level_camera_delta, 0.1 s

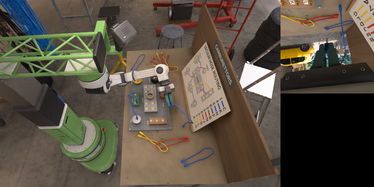R 132 913 509, 22 59 -78, 96 0 27, 12. Base. Camera 1125, -5 84 55, 100 7 0

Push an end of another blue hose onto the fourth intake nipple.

R479524510500500500488 B500500500
